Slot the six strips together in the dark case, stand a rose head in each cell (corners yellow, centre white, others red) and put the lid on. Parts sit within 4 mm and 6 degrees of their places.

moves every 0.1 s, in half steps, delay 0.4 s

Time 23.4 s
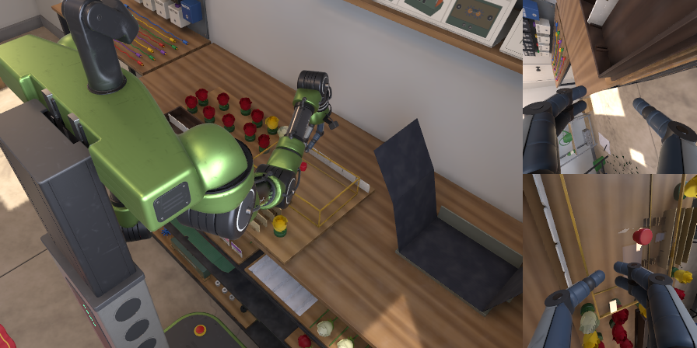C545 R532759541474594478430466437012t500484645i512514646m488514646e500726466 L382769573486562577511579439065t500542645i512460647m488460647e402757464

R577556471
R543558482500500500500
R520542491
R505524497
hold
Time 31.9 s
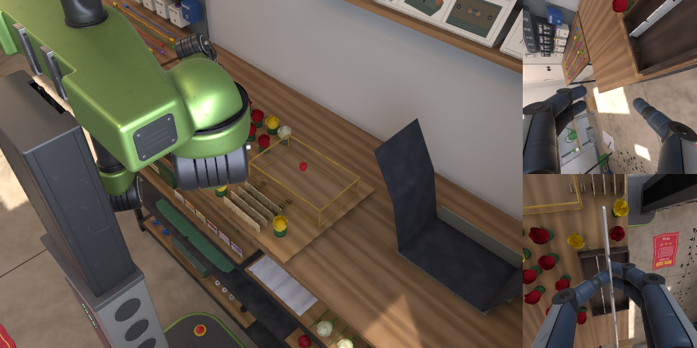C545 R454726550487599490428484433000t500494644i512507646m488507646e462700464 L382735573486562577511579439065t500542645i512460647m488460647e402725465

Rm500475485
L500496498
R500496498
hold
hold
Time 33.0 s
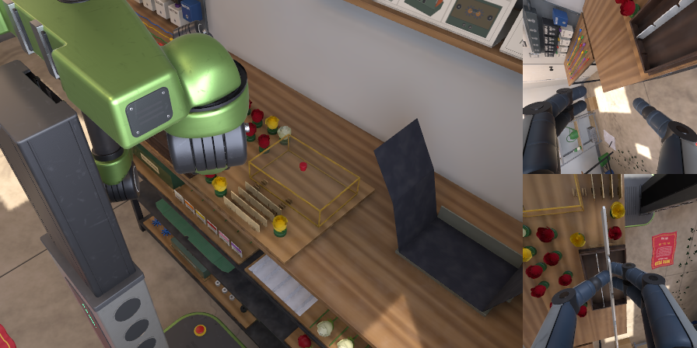C545 R453719550487599490428484433000t500494644i512507646m488507645e462691464 L382727574486562577511579439065t500542645i512460647m488460647e402716464

B485544499
B488534499
B493520499
hold
hold
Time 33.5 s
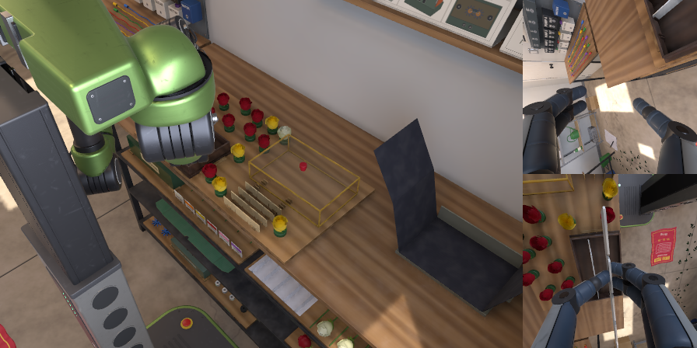C545 R437719559487599490427484433000t500494644i512507646m488507645e445691473 L365727583486562577511579439065t500542645i512460647m488460647e385716473

hold
Rt500526484i500473484
hold
hold
hold
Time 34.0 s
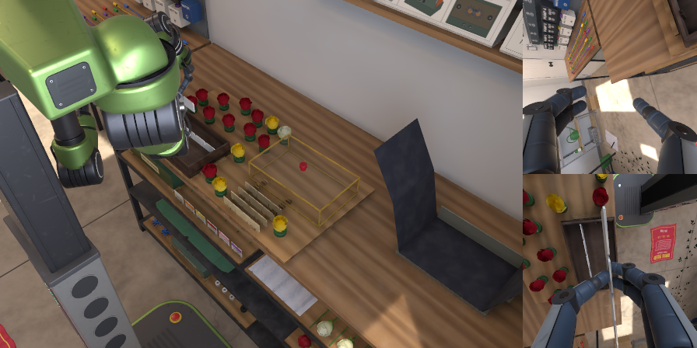C545 R429719563487599490427484433000t500494644i512507646m488507645e437692477 L357727587487562578510579439065t500542645i512460647m488460647e376716477

hold
hold
hold
hold
hold
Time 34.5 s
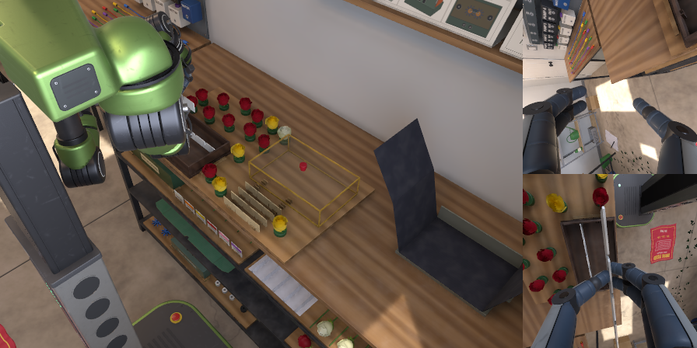C545 R428719564487599490427484433000t500494644i512506646m488506645e436691477 L356728588487562577511579439065t500542645i512460647m488460647e376716478

R496518499
R498540498
R499576496
R499602496
R496626497
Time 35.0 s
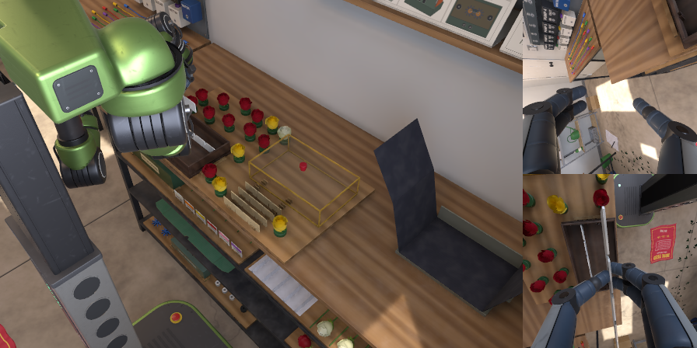C545 R429719563487599490427483433000t500494644i512506646m488506645e437691477 L357727588487562578510579439065t500542645i512460647m488460647e376716478

R494638499
R494636499
R496624499
R498596498
R499568496 L501498496
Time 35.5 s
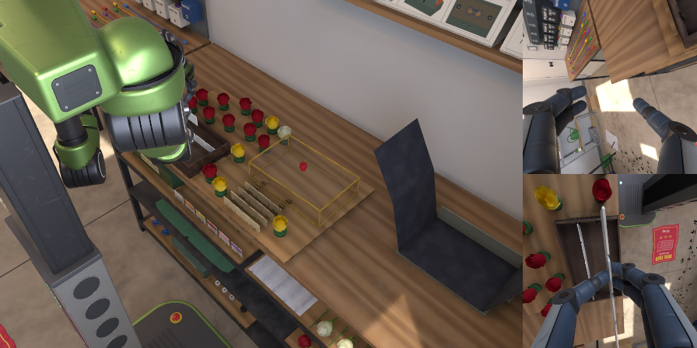C545 R428735564487599489427483433000t500494644i512506646m488506645e437694474 L357727588487562578510579439065t500542645i512460647m488460647e376716478

R499538496
hold
hold
Rt500526485m500474484
hold
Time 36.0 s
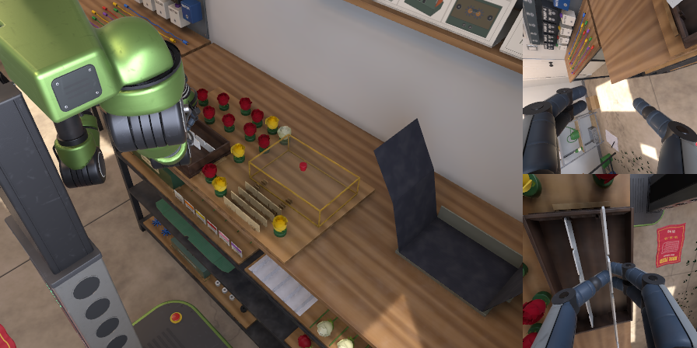C545 R427759564487599489427483433000t500494644i512506646m488506645e437695473 L357727588487562577510579439065t500542645i512460647m488460647e376716478

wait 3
R503498496
hold
R502498498
hold
hold
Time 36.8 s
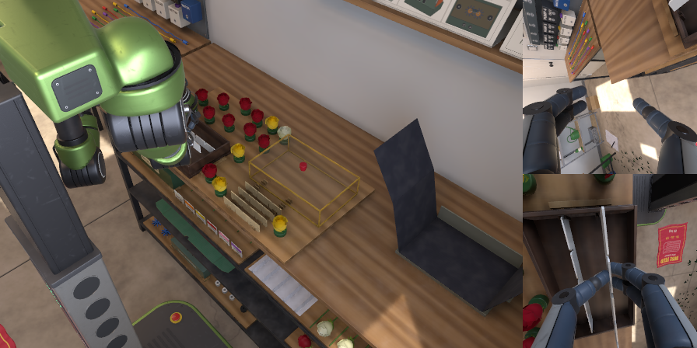C545 R427762564487599490427484433000t500493644i512506646m488506645e437695473 L357727588487562577510579439065t500542645i512460647m488460647e376716478

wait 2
R498500498498500498500
R498504498499500496500
R498508498499502496500
R498510498
R500512498500500498500
R501512496
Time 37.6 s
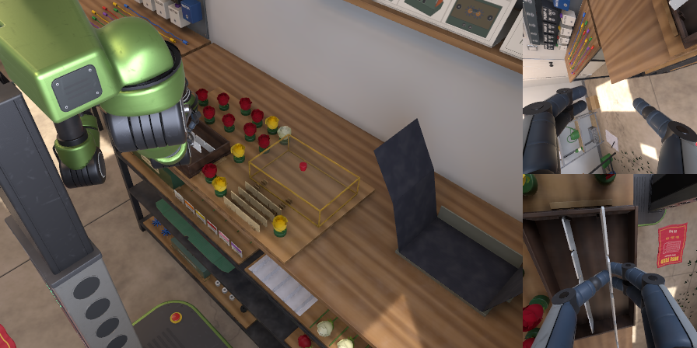C545 R428762564488599489427484433000t500493644i512506646m488506645e437695473 L357727588487562578510579439065t500542645i512460647m488460647e376716478

R501512496
R501512496
R500512498
R500514498
R501514496
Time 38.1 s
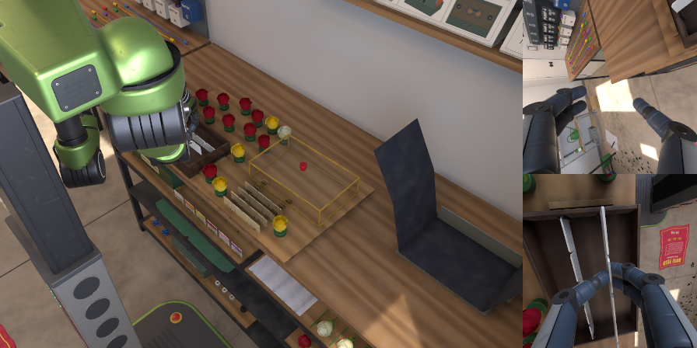C545 R427764564490599489427485434000t500493644i512506646m488506645e436694474 L357727588487562577510579439065t500542645i512460647m488460647e376716478

R501514496
R499512496
R498512498
R498512498
R500512498
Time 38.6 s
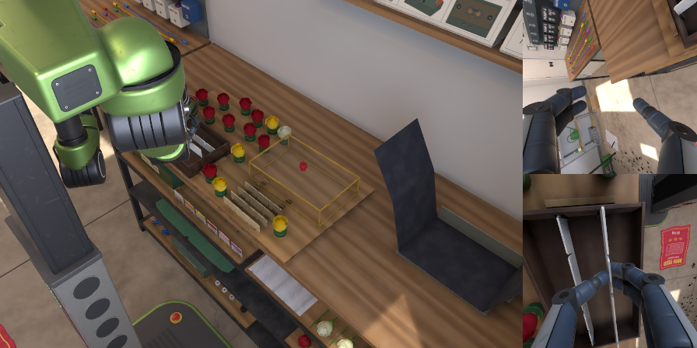C545 R427768564490599489427485434000t500493644i512506646m488506645e436694475 L357727588487562577510579439065t500542645i512460647m488460647e376716478

R500512498
R500512498
R501514496
R501512496
R501512496
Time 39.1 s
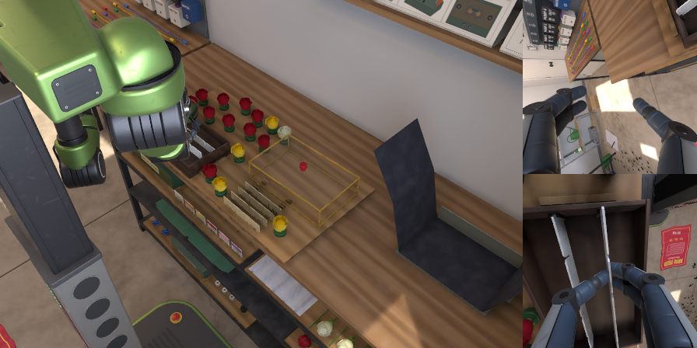C545 R427771564490599489427485434000t500493644i512506646m488506645e436693475 L357727588487562578510579439065t500542645i512460647m488460647e376716478

R500512498
R500512498
hold
R501504496
hold
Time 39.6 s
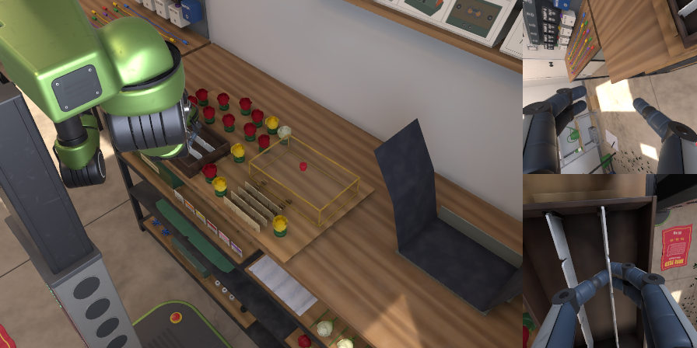C545 R427774564490599489427485434000t500493644i512506646m488506645e436692476 L357727588487562578510579439065t500542645i512460647m488460647e376716478

hold
hold
Rt500520489i500479488m500480488 Lt500496500i500504500m500504500
R498498498t500507497i500493497m500493497 Lt500488500i500512500m500512500
Rt500499500i500501500m500501500 Lt500488500i500512500m500512500
Rt500498500i500502500m500502500 Lt500488500i500512500m500512500
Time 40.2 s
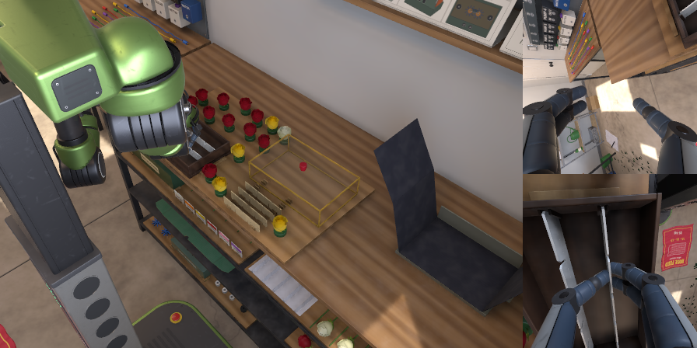C545 R428775564490599489427485434000t500493644i512506646m488506645e436691477 L357727588487562578510579439065t500542645i512460647m488460647e376716478

Rt500497500i500503500m500503500 Lt500488500i500512500m500512500
Rt500497500i500504500m500504500 Lt500488500i500512500m500512500
Rt500495500i500505500m500505500 Lt500494500i500505500m500505500
Lt500491497i500507498m500507498
Lt500497500i500503500m500503500
Rt500499501m500501501 Lt500493498i500506498m500506498
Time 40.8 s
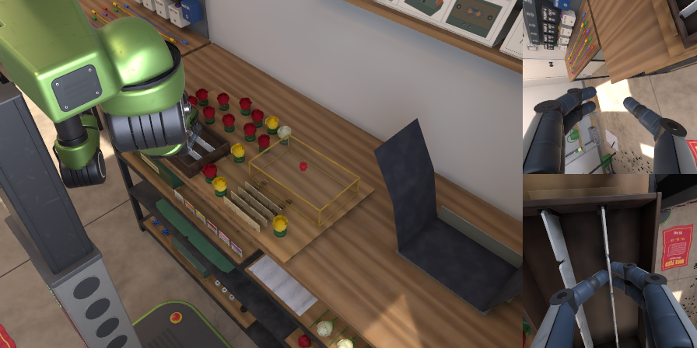C545 R427775564490599489427485434002t500490645i512509646m488509646e436691477 L357727588487562577510579439034t500526645i512475647m488475647e376716478

Rt500499501 Lt500483493i500515495m500515495
Ri500501500 Lt500499500i500501500m500501500
Lt500492497i500507498m500507498
Lt500509505i500494503m500494503
hold
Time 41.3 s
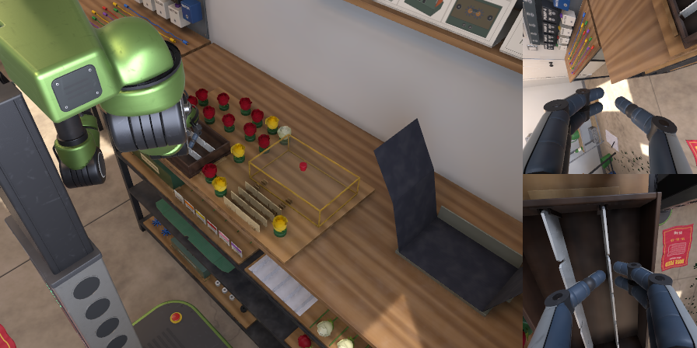C545 R427775564490599489427485434011t500485645i512514646m488514646e436691477 L357727588487562578510579439014t500515644i512484646m488484646e376716478

hold
hold
hold
R503494496
R509476495502502500500
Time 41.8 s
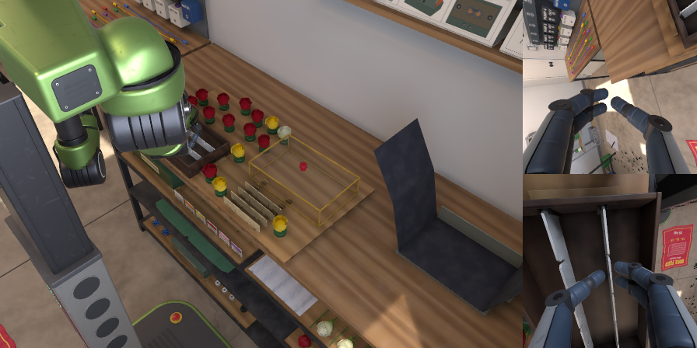C545 R427775564490599489427485434012t500485646i512514646m488514647e436691477 L357727588487562577510579439007t500512644i512488646m488488646e376716478

R520458491504506499500
R548442479509512497500
R578438465515520494500
R611444450521528493500
R632454441526534490500
R643464436526536488500
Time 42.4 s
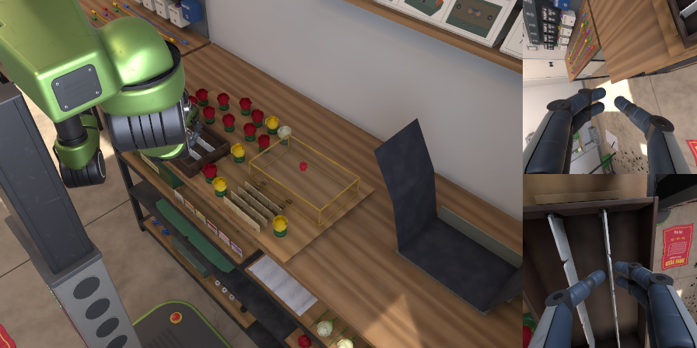C545 R429772564490599490426485434012t500485646i512514646m488514647e436693475 L357727588487562577510579439012t500515646i512486646m488486646e376716478

R645472435528538486500
R646474433529540484500
R644476429529540484500
R640474426527542482500
R639474422525544481500
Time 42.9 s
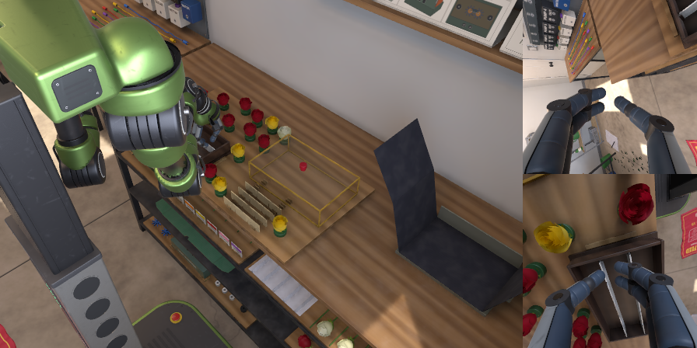C545 R451762555495600506414499449012t500485646i512514646m488514647e445707456 L357727588487562578510579439012t500515646i512486646m488486646e376716478

R636474417525550480500
R632474413525554480500
R627474408525558480500
R622474403527564480500
R617474396529572480500
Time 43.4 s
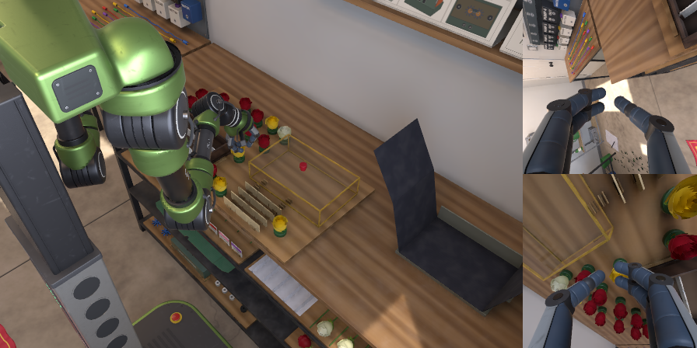C545 R481756541511596526404516478012t500485646i512514646m488514647e450714437 L357727588487562578510579439012t500515646i512486646m488486646e376716478

R610472389531578482500
R603472382535586485500
R593472376541590486500
R584474373546596487500
R572474369552598488500
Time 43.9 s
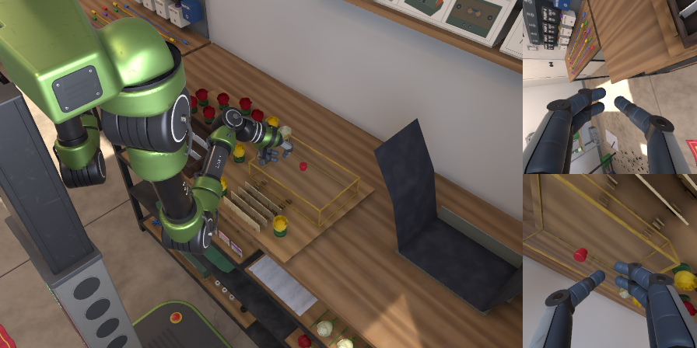C545 R508751522536587533407529524012t500485646i512514646m488514647e450717424 L357727588487562578510579439012t500515646i512486646m488486646e376716478

R560474367556598488500
R552474366560596489500
R542474365564594489500
R535476362566592490500
R527476358569588488500
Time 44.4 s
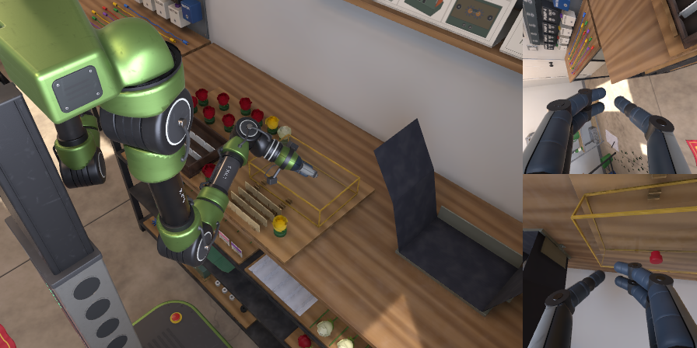C545 R529745496563573525446519582012t500485646i512514646m488514647e450717418 L357727588487562578510579439012t500515646i512486646m488486646e376716478

R522476356571586486500
R516476351573584487500
R511476348575580485500
R505474345573576487500
R501474342571570486500
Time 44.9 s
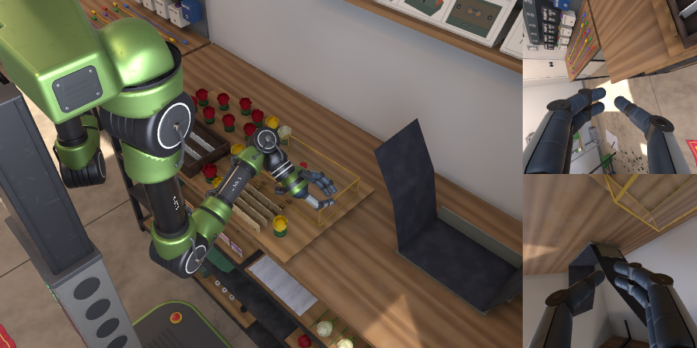C545 R538739467580560507509476597012t500485646i512514646m488514647e446717411 L357727588487562578510579439012t500515646i512486646m488486646e376716478

R497472342566566490500
R495474342562560491500
R493474343557554496500
R491474345551546499500
R491476357542538502500
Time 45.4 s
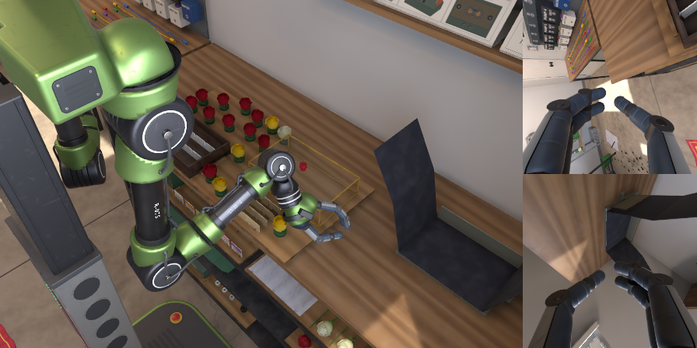C545 R541734435584552489550431553012t500485646i512514646m488514647e434716404 L357727587487562578510579439012t500515646i512486646m488486646e376716478

R492478375534530505500 L502500500500502500500
R494484404523520506500 L518502505500510502500
R496488431516514504500 L536506514501520506500
R496494461 L565512522500538510500
L591518528502552514500
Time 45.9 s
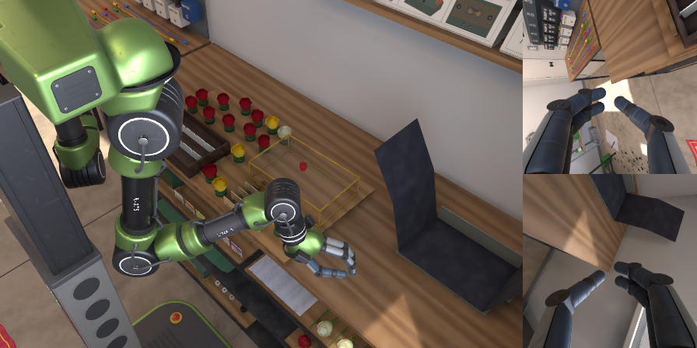C545 R539729402580557480558419500012t500485646i512514646m488514647e425715413 L357727587487562578510579439012t500515646i512486646m488486646e376716478

L617524526501568518500
L636528522503576523500
L646530512505582523500
L651530502505584523500
L651530488505584523500
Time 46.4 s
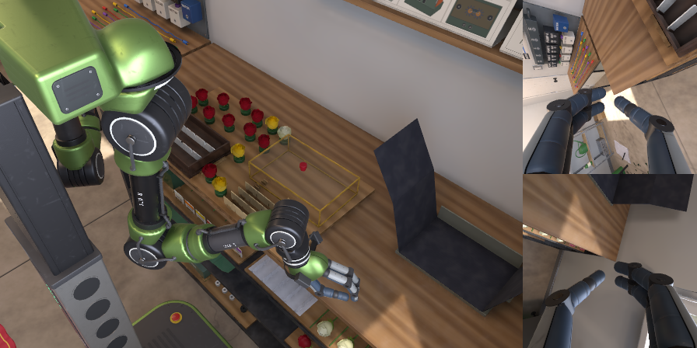C545 R538727388576561479559421484012t500485646i512514646m488514647e431716418 L367729591498561579495579439012t500515646i512486646m488486646e375716479

R498500498 L651530476504584525500
L647532463506586525500
L645532453506586525500
L640532442508586526500
L638534432508586527500
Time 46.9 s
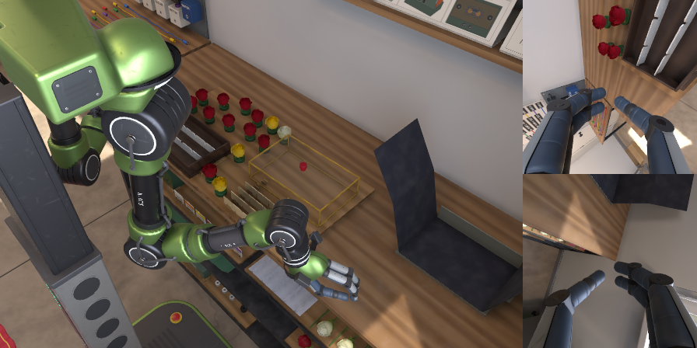C545 R538727388576561479559421484012t500485646i512514646m488514647e431716418 L398735593532562572451576457012t500515646i512486646m488486646e370716481

L631534421510586528500
L620534417510584526500
L580524437508560517500
L542512466
L512502488
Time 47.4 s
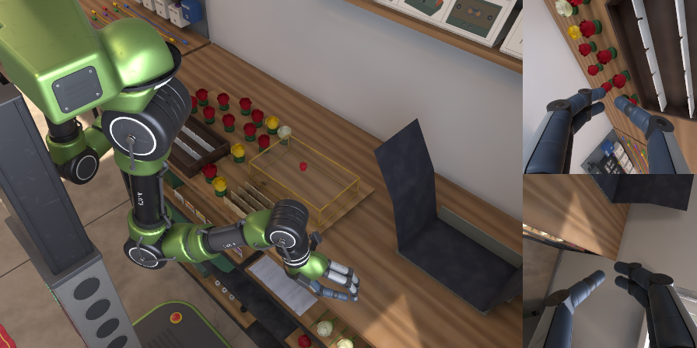C545 R538727388576561479559421485012t500485646i512514646m488514647e431716418 L429743582557568547423564501012t500515646i512486646m488486646e367717485

hold
hold
hold
hold
hold
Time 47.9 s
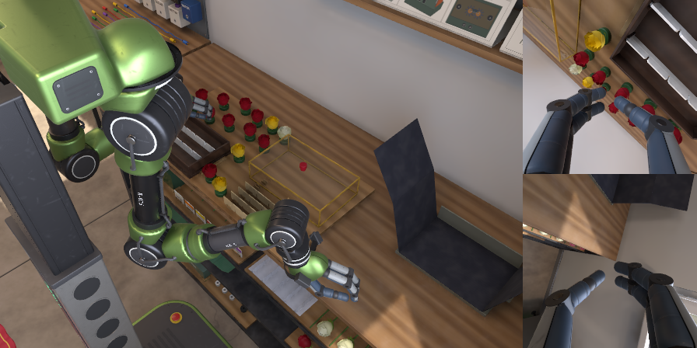C545 R538727388576561479559421485012t500485646i512514646m488514647e431716418 L446747570562574527423553535012t500515646i512486646m488486646e367717488

R498500500 L498498502
hold
hold
L498500500
R498500500
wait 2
L534510463504530511500
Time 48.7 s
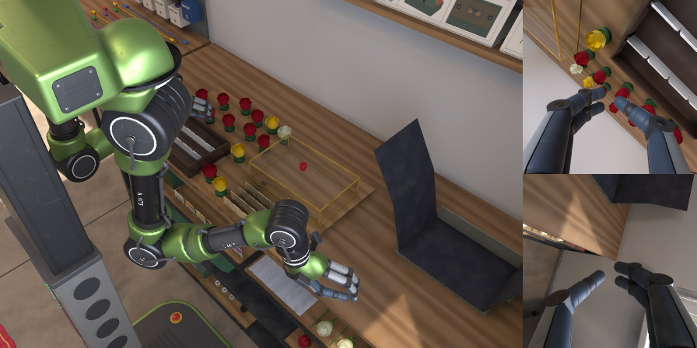C545 R538727388576561479559421485012t500485646i512514646m488514647e431716418 L446747571563573527423553535012t500515646i512486646m488486646e367717488

L568522425509560520500
L591532390514584528500
R498500498 L591536378518592531500
L584536369520596531500
L577536364522598532500
L566536358526600532500
L556536355528602532500
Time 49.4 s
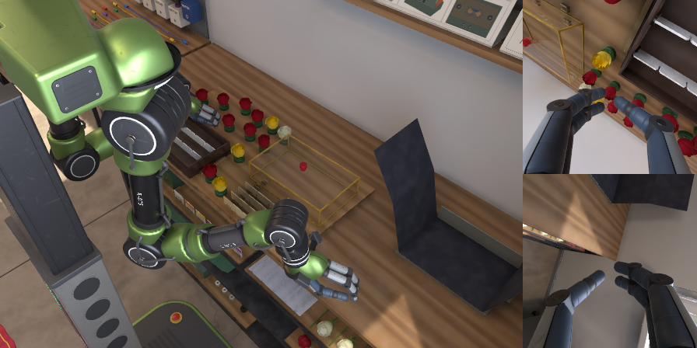C545 R538727388576561479559421485012t500485646i512514646m488514647e431716418 L454750561561578514430545556012t500515646i512486646m488486646e367717490

L544538353530604531500
L536538354532604531500
L526538356534604529500
L519538361536602528500
L511534374535592523500
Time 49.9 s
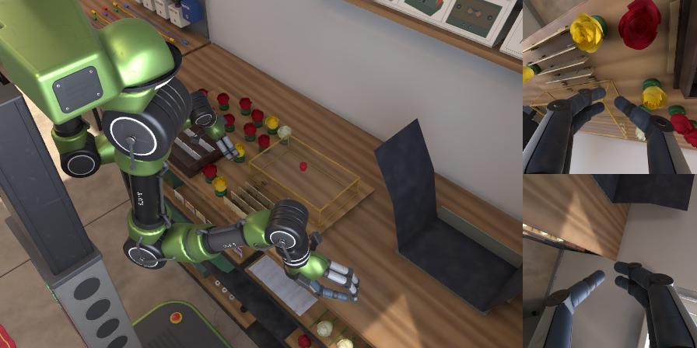C545 R538727388576561479559421485012t500485646i512514646m488514647e431716418 L470759532541591491479519596012t500515646i512486646m488486646e370717494

L506530392532580519500
L500522419524562514500
L498516443517544509500
L497510469510526503500
L498504486
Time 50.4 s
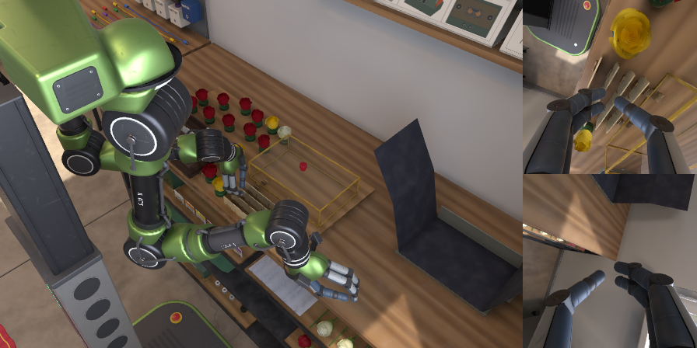C545 R538727388576561479559421484012t500485646i512514646m488514647e431716418 L475767502513599496549497587012t500515646i512486646m488486646e373717495

hold
hold
hold
hold
hold
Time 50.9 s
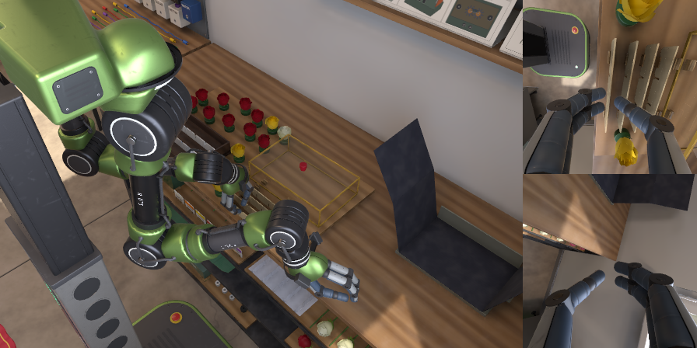C545 R538727388576561479559421484012t500485646i512514646m488514647e431716418 L475771491506600506574491567012t500515646i512486646m488486646e374717494

R496498501
hold
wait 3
L498508500
L500518500500498500500
L500528500
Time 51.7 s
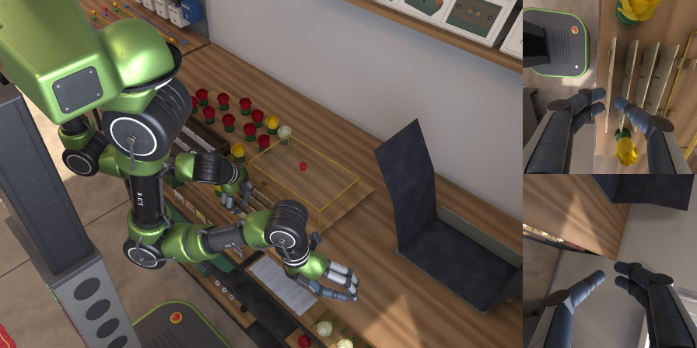C545 R538727388576561479559421484012t500485646i512514646m488514647e431716418 L475771490507600506574491567012t500515646i512486646m488486646e374717495

L500532500
L498528502
L498520500
hold
L498504500
hold
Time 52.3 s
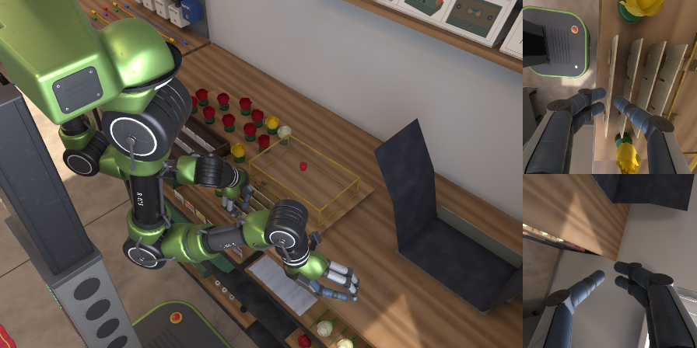C545 R538727388576561479559421484012t500485646i512514646m488514647e431716418 L476775490506600506573491567012t500515646i512486646m488486646e375717494

hold
Lt500495500i500504500m500504500
hold
Lt500494500i500504500m500504500
Lt500494500i500505500m500505500
Lt500495500
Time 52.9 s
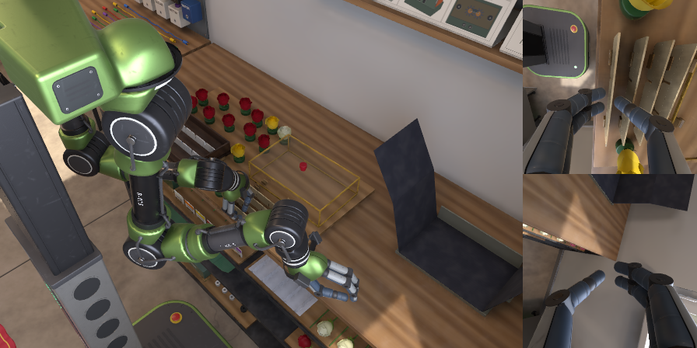C545 R538727388576561479559421484012t500485646i512514646m488514647e431716418 L476777491506600506573491567012t500515646i512486646m488486646e375717494

Lt500499500i500505500m500505500
Lt500493496i500505498m500505498
Lt500480489i500514493m500514493
Lt500470479i500522487m500522487
Lt500469478i500524486m500524486
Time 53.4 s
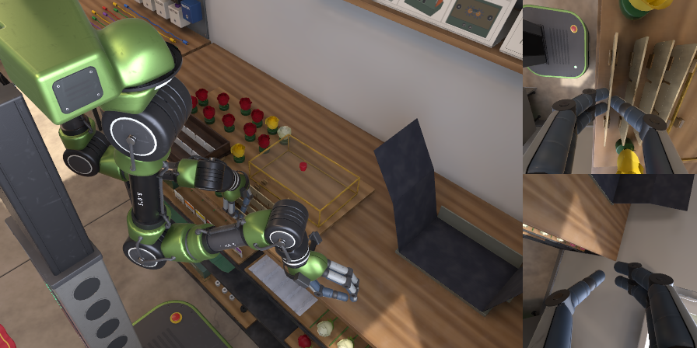C545 R538727388576561479559421484012t500485646i512514646m488514647e431716418 L476777491506600506573491567000t500508646i512491647m488491647e375717494

hold
Lt500471480i500525486m500525486
L500496500
R498498500 L500490500
L500482500
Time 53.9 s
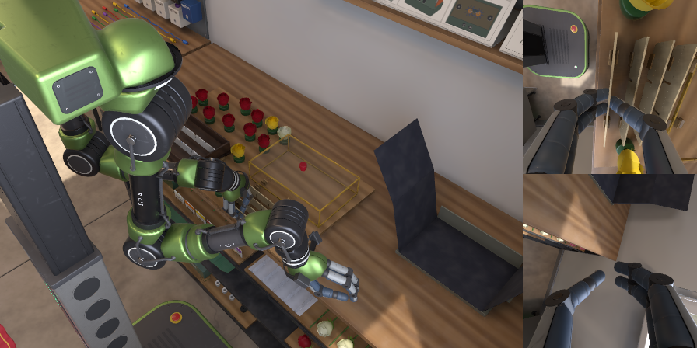C545 R538727388576561479559421484012t500485646i512514646m488514647e431716418 L475777491506600506573491567000t500505644i512492646m488492646e375717494

L498474500
L498460502
L496442501
L490426513500498500500
L477418531500492500500
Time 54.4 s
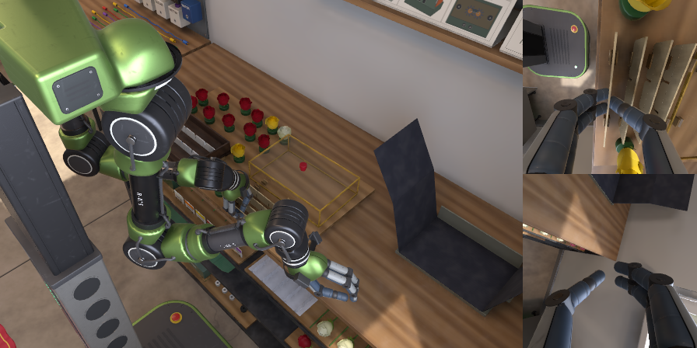C545 R538727388576561479559421484012t500485646i512514646m488514647e431716418 L476776490506600506573491567000t500505644i512493646m488492646e375717494

L459426561498482500500
L438446592496472499500
L424468614494462497500
L415488625494452497500
L412498628494446499500
